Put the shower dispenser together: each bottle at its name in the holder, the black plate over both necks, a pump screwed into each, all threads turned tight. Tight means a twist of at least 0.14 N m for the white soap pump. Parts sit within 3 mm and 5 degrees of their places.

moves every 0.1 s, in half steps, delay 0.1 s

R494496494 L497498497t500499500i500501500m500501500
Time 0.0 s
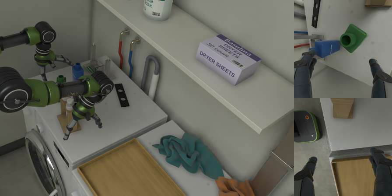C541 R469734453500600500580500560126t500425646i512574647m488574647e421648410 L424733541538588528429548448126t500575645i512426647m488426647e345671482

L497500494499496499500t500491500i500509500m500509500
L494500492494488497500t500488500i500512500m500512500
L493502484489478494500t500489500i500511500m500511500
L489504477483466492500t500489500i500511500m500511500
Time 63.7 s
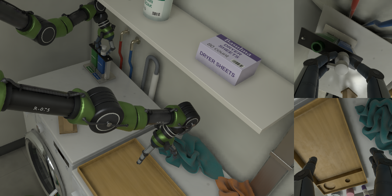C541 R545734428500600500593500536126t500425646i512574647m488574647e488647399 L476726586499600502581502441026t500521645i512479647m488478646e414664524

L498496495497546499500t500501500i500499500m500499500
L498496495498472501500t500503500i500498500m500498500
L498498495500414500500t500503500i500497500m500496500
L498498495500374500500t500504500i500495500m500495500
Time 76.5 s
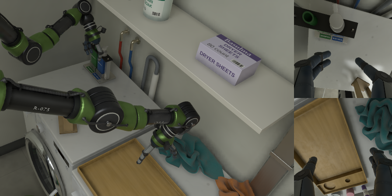C541 R545734428500600500593500536126t500425646i512574647m488574647e488647399 L464720564510599503572495430061t500539645i512462647m488462646e401682507

L470472336497484503500
L468472337495486504500
L468474337496488506500
L466474337496488506500
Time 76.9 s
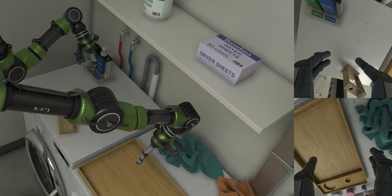C541 R545734428500600500593500536126t500425646i512574647m488574647e489647399 L459716537508600504578496438061t500540645i512462647m488462646e391692486

L468474337496490506500
L468476337496490506500
L469480338496490506500
L470486345495490504500
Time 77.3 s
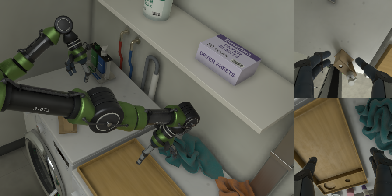C541 R545734428500600500593500536126t500425646i512574647m488574647e489647399 L454711509504600503582498443061t500540645i512462647m488462646e379695470

L472500364495492504500
L475514386497494503500
L482526425497496503500
L489532457
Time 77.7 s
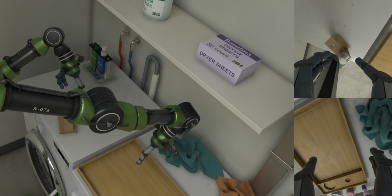C541 R545734428500600500593500536126t500425646i512574647m488574647e489646399 L450712486501600502585500447061t500540645i512461647m488462646e366695462

L494524483
hold
hold
hold
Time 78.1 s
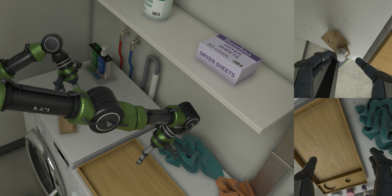C541 R545734428500600500593500536126t500425646i512574647m488574647e489646399 L449716483500600501585500447061t500540645i512461647m488462646e361694460

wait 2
L498500501
L498502501
hold
L498502501
hold
